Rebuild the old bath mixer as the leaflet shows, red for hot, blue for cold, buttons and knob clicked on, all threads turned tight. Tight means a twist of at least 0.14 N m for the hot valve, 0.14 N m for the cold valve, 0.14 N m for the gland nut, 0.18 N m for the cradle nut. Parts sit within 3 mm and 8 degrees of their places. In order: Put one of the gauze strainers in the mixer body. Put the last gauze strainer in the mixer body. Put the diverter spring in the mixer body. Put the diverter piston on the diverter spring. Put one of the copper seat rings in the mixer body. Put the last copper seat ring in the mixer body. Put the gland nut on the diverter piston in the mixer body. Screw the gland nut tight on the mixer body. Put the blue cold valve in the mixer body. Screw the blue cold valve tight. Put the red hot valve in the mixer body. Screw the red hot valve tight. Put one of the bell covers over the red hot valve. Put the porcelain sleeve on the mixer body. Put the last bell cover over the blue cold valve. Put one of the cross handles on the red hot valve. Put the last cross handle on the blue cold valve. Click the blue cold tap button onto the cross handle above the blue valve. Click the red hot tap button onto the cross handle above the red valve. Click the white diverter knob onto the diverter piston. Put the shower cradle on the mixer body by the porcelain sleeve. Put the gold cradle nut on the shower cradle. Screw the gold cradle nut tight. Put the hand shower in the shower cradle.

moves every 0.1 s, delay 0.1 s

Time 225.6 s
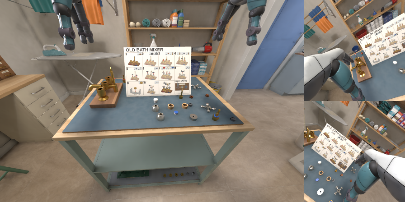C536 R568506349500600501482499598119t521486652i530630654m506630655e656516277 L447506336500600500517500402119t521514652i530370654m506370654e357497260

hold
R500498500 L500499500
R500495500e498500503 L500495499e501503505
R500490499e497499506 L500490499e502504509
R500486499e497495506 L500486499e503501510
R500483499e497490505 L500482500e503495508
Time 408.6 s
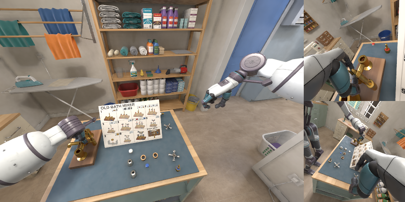C536 R583589355501600500400501496014t524534633i526582635m508554593e666546267 L385648347500600500582500443016t524470635i526420634m509446581e342596237

L497500503500555499500e477455461
L497500502500554498500
L498500501500549498500
L498500501501539498500
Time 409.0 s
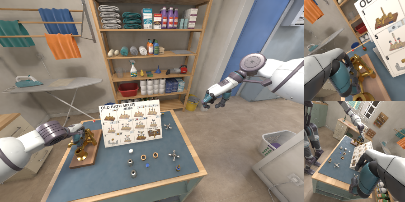C536 R583589355501600500400501496014t524534633i526582635m508554593e667546267 L386648348499600499523499403016t526469634i526420634m509445579e335581224

L498500501501523498500
L497500500500510498500
L497500500500503499500
hold
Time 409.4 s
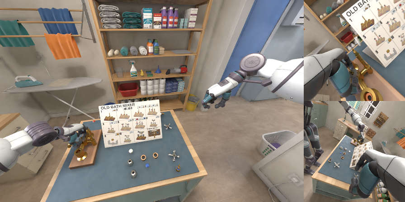C536 R583589355501600500400501496014t524534633i526582635m508554593e667546267 L386648347500600500493500400016t526468634i526419634m509445579e333575219

hold
L497500501499499500500t500489496i502509497
L497500500499498500500t500498499i500502499
Lt500501500i500499500
L497500500500495500500
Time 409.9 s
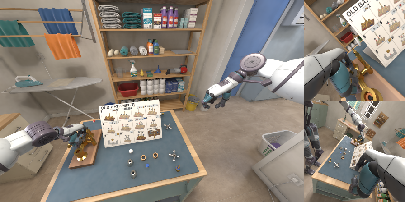C536 R583589355501600500400501496014t524534633i526582635m508554593e667546267 L386648347500600500494500400016t526469634i526419634m509445579e332575219

L497500501500482500500t500501500
L497500501500468500500t500501500i500499500
L498500501499456501500t499504500i499497500
L498500502499449501500t498496498i499500500m500501514e514533530
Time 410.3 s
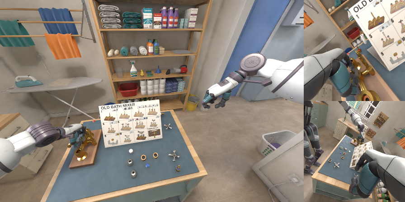C536 R583589355501600500400501496014t524534633i526582635m508554593e667546267 L385648347501600500510500401019t526470635i526417634m509445579e333578220

L499500502500446501500t499487495i501508498m500501511
L499499502500447502500t501480493i502515495m500500505
L498500502499462503500t503477491i503515494m500500496
L497499504498480502500m500500496
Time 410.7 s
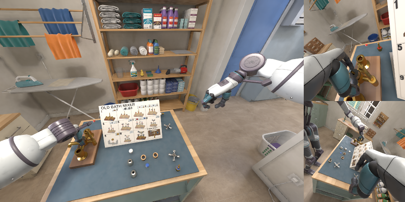C536 R583589355501600500400501496014t524534633i526582635m508554593e666546267 L385648347502600501577499437017t522471634i526422633m509446589e340592232

Lm500500496
Lm500500496
hold
Lm500500496
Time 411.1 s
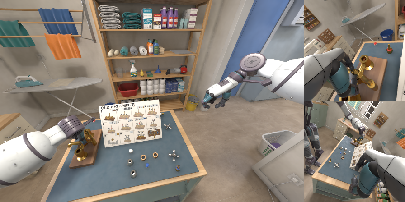C536 R583589355501600500400501496014t524534633i526582635m508554593e666546267 L385648346501600501587499451015t520470635i527421634m509446584e343596237

Lt505481492i501511495m500499497
L496500506500509500500t505482492i501510495
L496500506500530500500m500499499e484475479
L497500506499547500500e477461467
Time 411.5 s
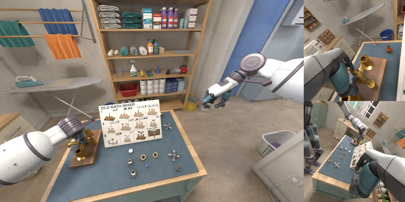C536 R583589355501600500400501496014t524534633i526582635m508554593e666546267 L385648347501600500585500447016t520469635i526421634m509445579e342595236

L498500505499555500500i502510496
L499500504500554499500
L500500503501549498500
L501500502501539498500i502512495
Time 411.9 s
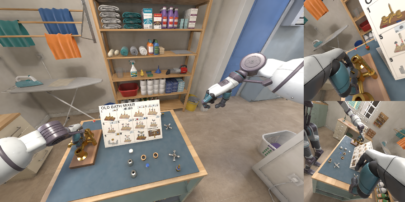C536 R583588355501600500400501496014t524534633i526582635m508554593e667546267 L385648347498600499531500405015t522468634i526420634m509444579e335580223

L501500501500524498500
L501500501500511498500
hold
hold
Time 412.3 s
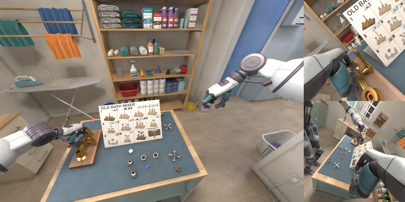C536 R583589355501600500400501496014t524534633i526582635m508554593e667546267 L385648347500600500493500400015t522468634i526419634m509444579e333574219

L501500500499499500500t502485494i502512495
L502500500499498500500t501494498i501505498
L502500500499498500500t500501500i500501500
L501499500500495500500i500499500
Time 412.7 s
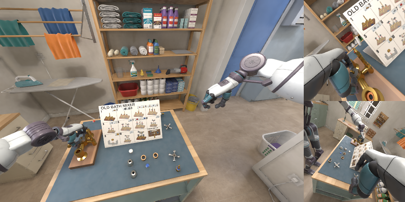C536 R583589355501600500400501496014t524534633i526582635m508554593e667546267 L385648347500600500494500400015t522467634i526419634m509444579e333574219

L500500501500482500500
L500500501500468501500t501501499i500499500
L500500502499456501500t501502500i500498500e509525520
L499499503499449501500t503497498i500500501m500501514
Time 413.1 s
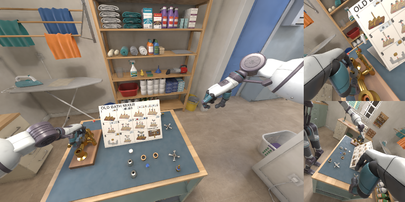C536 R583589355501600500400501496014t524534633i526582635m508554593e667546267 L385648347501600500510500401018t522469635i526418634m509444579e334578220

L498499503500446502500t503488496i501507498m500501511
L498500502499447502500t504480492i502514495m500500505
L497499504499462503500t504478491i503515493m500500496
L497499505499480502500i502512495m500500496
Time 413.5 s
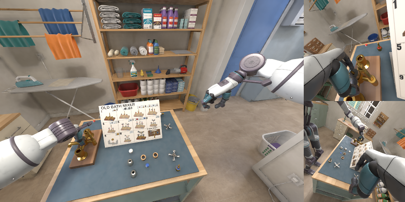C536 R583589355501600500400501496014t524534633i526582635m508554593e666546268 L385648347502600501577499437016t522470634i526421633m509446589e340592233

L496499505499493502500m500500496
Lm500500496
hold
Lm500500496
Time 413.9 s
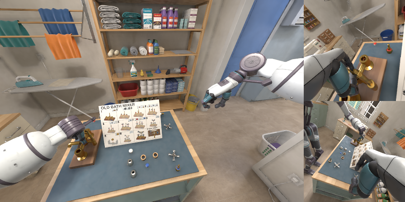C536 R583589355501600500400501496014t524534633i526582635m508554593e666546267 L385648347501600501587500451015t520469635i526421634m509445584e343596237

Lt505481492i502511495m500499497
L496500506499509500500e494490496
L496500507499529500500t505482492m500499499e484474480
L497500506500547500500i502510495e478462466
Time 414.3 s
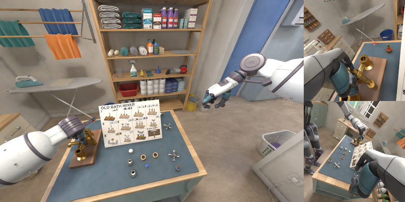C536 R583589355501600500400501496014t524534633i526582635m508554593e666546267 L385648347500600500585500447016t520469635i526421634m509445579e342595237

L498500505500555499500e478458462
L499500504500554498500
L500500503500549498500
L501499502501539498500t504482492i503514494
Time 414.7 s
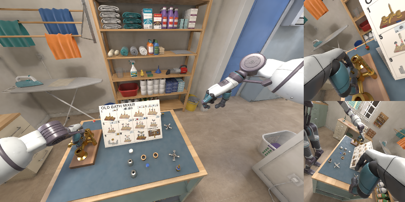C536 R583589355501600500400501496014t524534633i526582635m508554593e667546267 L385648347499600499531499405015t522468634i526420634m509444579e335580224

L501499501501524498500
L501499501500511498500
L501499501500503499500
hold
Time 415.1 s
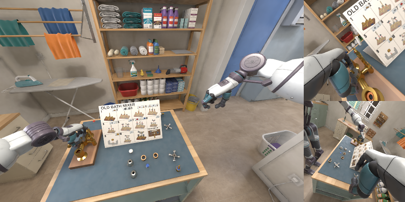C536 R583589355501600500400501496014t524534633i526582635m508554593e667546267 L385648347500600500494500400015t522467634i527419634m509444579e333574219

hold
Lt502485494i501513495
L502499501500498500500t501494498i500506498
Lt500501500i501500500
L501499501499495500500i501499500
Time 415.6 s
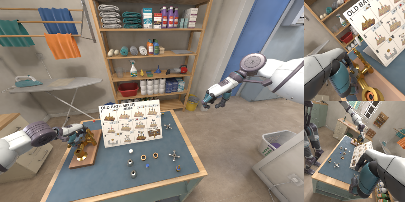C536 R583589355501600500400501496014t524534633i526582635m508554593e667546267 L385648347501600500494501400015t521467634i526419634m509444579e333574219

L500500501499482500500t501501499
L500500502499468501500t501501499i500499500
L500500502500456501500t501502499i499498500
L500499503500449501500t503499499i498500501m500501514e514534530
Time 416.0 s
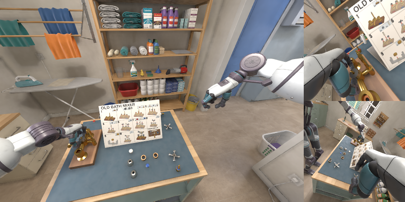C536 R583589355501600500400501496014t524534633i526582635m508554593e667546267 L385648347501600500517499401018t521470634i527418634m509444579e334577221

L499499503500445502500t503499499
L498499503499447503500t503492497i500505499m500501510
L497499504499462503500t503485494i502511495m500500499
L497499504499480502500t503479492i503515493
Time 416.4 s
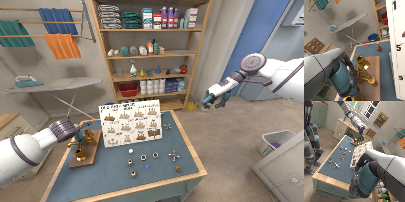C536 R583588355501600500400501496014t524534633i526582635m508554593e666546267 L385648347502600501577499437020t523472635i526418635m509446592e340592233

Lt503479492m500500496
L495499503499498501500i502511495m500500496
Lm500500496
Lm500500496
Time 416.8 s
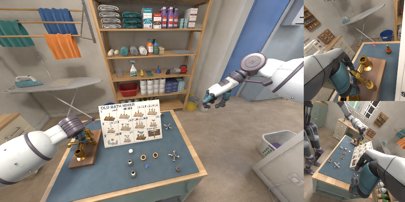C536 R583588355501600500400501496014t524534633i526582635m508554593e666546267 L385648347501600501587500451017t523471635i527421634m509446588e343596238

Li502512494m500500496
L494500504499509500500
L495500504499529500500t502481492m500500496e483473477
L496500503500547500500
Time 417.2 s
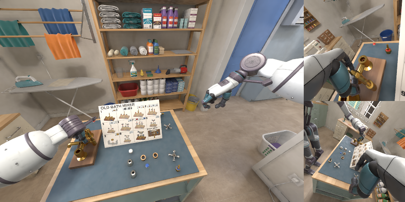C536 R583589355501600500400501496014t524534633i526582635m508554593e666546267 L385648347500600500585500447016t523470635i526421634m509446582e342596237

L496500502500555499500
L497500501500554498500i502511495m500498499
L497500501500549498500
L497500501501539498500
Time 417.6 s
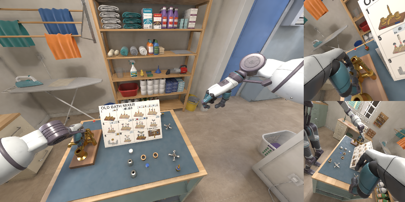C536 R583589355501600500400501496014t524534633i526582635m508554593e667546267 L386648348499600499531499405016t525469635i526420634m509445579e335581224

L497500501501524498500i502514494
L497500500501511499500
L497500501500503499500
hold
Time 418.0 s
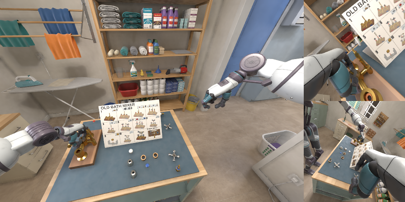C536 R583589355501600500400501496014t524534633i526582635m508554593e666546267 L386648347500600501493500400017t525469634i526419634m509444579e332575219

hold
L496500500500499500500t500485495i502512495
L495500499500498500500t500494498i501505498
L495500499499497500500t500501500i500501500
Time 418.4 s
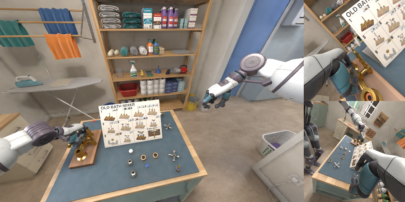C536 R583589355501600500400501496014t524534633i526582635m508554593e666546267 L386648347500600501493501400017t525469634i526419634m509444579e332575219

L496500500499495500500i500499500
L496500500499482500500
L497501500500468500500t499501500i500499500e504513510
L498500501500456501500t499502500i499498500
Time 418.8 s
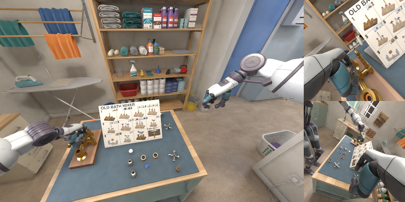C536 R583589355501600500400501496014t524534633i526582635m508554593e667546267 L385648347501600500504500400019t526470635i526418634m509444579e333576220

L498500502500449501500t499496498i500501500m500502514
L499499502500446502500t500488496i501508498m500502511
L498500502499447502500t501480492i502514494m500501505e524541543
L498499504499462502500t503478491i503515493m500500496
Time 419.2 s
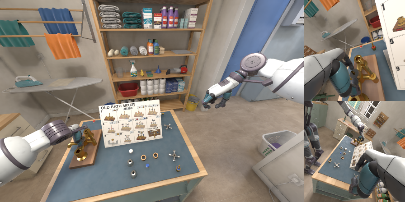C536 R583588355501600500400501496014t524534633i526582635m508554593e667546267 L385648346502600500565499424018t523471635i526419634m509446589e337587228

L497499505499480502500i502512495m500500496
Lm500500496
Lm500500496
L495499506499499501500
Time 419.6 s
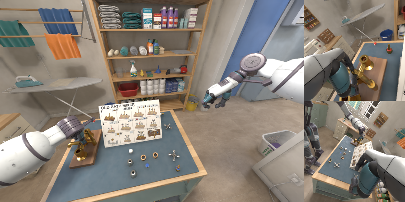C536 R583589355501600500400501496014t524534633i526582635m508554593e666546267 L385648346501600501587499451015t521470635i526422634m509446585e342595237

Lt505481492i502511495m500500496
Lt505482492i502510495m500499497
L496500506499509500500t505483493i502509496
L496500507499529500500m500499499
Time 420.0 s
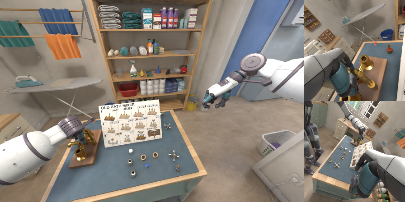C536 R583589355501600500400501496014t524534633i526582635m508554593e666546267 L385648346501600500587500451015t521469635i526421634m509446581e342595237

L497500506500547500500t505484493m500499499
L498500505500555499500e478457462
L499500504500554499500i501509496e482458468
L501500503500549498500
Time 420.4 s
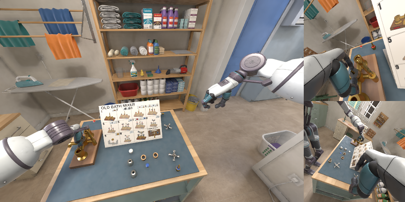C536 R583589355501600500400501496014t524534633i526582635m508554593e667546267 L385648347499600500557500418016t522469635i527421634m509444579e336584226

L501500502501539498500
L501499501501524498500t502485494i502512495
L501499500500511498500
hold
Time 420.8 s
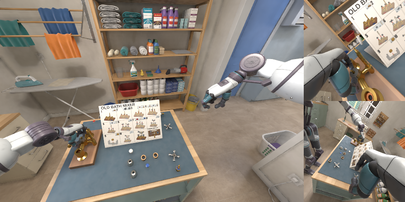C536 R583589355501600499400501496014t524534633i526582635m508554593e667546267 L385648347499600500496500400015t523467634i526419634m509444578e333574219

hold
L502499500500499500500t501487495i502512495
L502499500500498500500t501494498i501505498
L502499500500498500500t501500500i500500501
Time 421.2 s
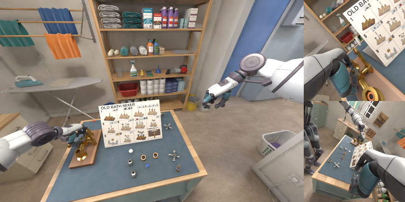C536 R583589355501600500400501496014t524534633i526582635m508554593e667546267 L385648347500600500493500400015t523467634i526419634m509444578e332574219

L502499500500495500500t501501500i500499500
L501500501499482501500
L500500501499468501500t501501499i500499499
L500500502500456501500t501503500i500498500
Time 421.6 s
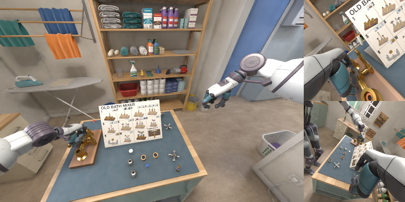C536 R583589355501600500400501496014t524534633i526582635m508554593e667546267 L385648347501600500504500400018t522469635i526417635m509444578e333575220

L499500503500449501500t502496498i500501500m500502514e514534530
L499499503500445502500t503488496i501508498m500502512
L498499503499447502500t503480493i502515495m500501506
L497499504499462503500t504478491i503515494m500500496
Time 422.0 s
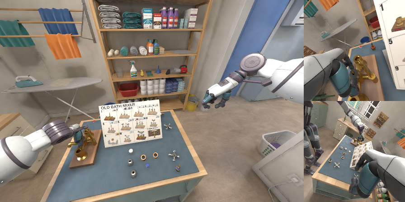C536 R583589355501600500400501496014t524534633i526582635m508554593e667546267 L385648347502600500565499424018t522471635i526419634m509446589e337587229

L497499505499480503500m500500496
L496499505499492502500m500500496
L496499506m500500496
hold
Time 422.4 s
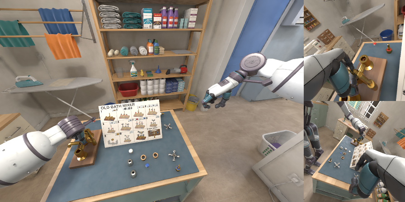C536 R583588355501600500400501496014t524534633i526582635m508554593e666546267 L385648347501600501587500450015t520470635i527421634m509446585e342596237

Li502512494m500500496
Lt506481492i502511495m500499497
L496500507500509500500t506482492i501510495
L497500507500530500500m500498499e484475478
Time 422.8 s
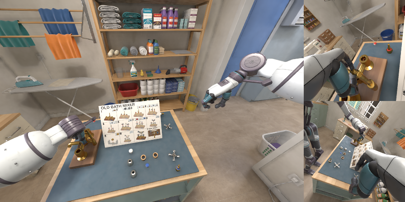C536 R583589355501600500400501496014t524534633i526582635m508554593e666546267 L385648347500600500587500451015t520469635i527421634m509446580e343596238

L497500506500547500500m500499499e477461466
L498500505500554499500e478457463
L499500504500553498500
L500499503500549498500t503482493i502513495
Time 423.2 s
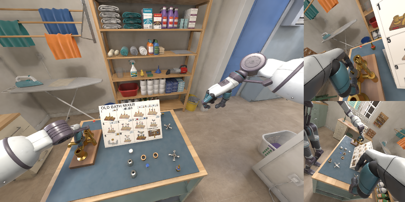C536 R583588355501600500400501496014t524534633i526582635m508554593e667546267 L385648347499600500556500417016t521469634i526420634m509444579e336583227

L500499502501539499500t503481492i502514494
L500499501501524499500
L500499500500511499500
hold
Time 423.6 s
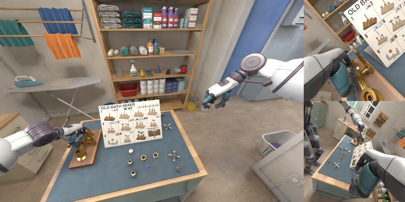C536 R583589355501600499400501496014t524534633i526582635m508554593e667546266 L385648347499600500496500400015t522468634i526419634m509444579e333574219

Lt502485494i502512495
Lt502489496i502509497m500499499
Lt501492497i501506498
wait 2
L501500501500499500500t501495498i501504499
L501500501500498500500t500499500i500501500
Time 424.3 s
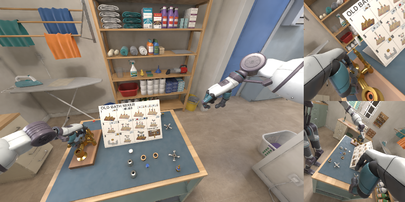C536 R583589355501600500400501496014t524534633i526582635m508554593e667546266 L385648347500600500493500400016t522468634i526418634m509443578e332574219

L501499501500498500500t500501500i500499500
L501500501500495500500
L500500501499482500500t500501499i500499500
L499500502499468500500t501501499i500499500
